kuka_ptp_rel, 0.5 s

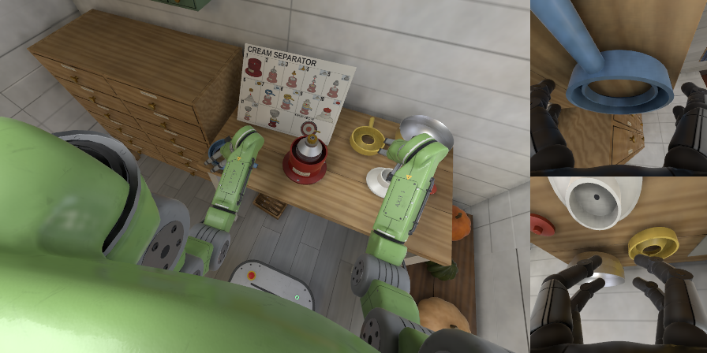R joints 0 6 25 90 144 97 69, 659 -219 133, 64 -10 -76, 15 99 0, 42, tips 19 -29 146, 18 29 147, -18 28 146, -18 -29 146. L joints 5 -12 31 88 3 -108 5, 487 365 27, 21 55 -81, -94 35 -1, 126, tips 18 88 138, 18 -88 137, -18 -89 137, -18 88 138. Torso joints 667. Base. Camera 93 26 736, 44 19 -88, 40 -92 0

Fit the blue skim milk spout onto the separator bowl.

R: GRIP(42.3)
L: PTP_REL {A1 0.01, A2 0.07, A3 -0.06, A4 -0.16, A5 -0.08, A6 0.18, A7 -0.02}
L: SET_thumb({thumb_x 0.0, thumb_y -6.3, thumb_z 5.0})
L: SET_index({index_x 0.0, index_y 6.4, index_z 4.2})
L: SET_middle({middle_x 0.0, middle_y 9.0, middle_z 5.7})
L: SET_ring({ring_x 0.0, ring_y -7.8, ring_z 5.0})
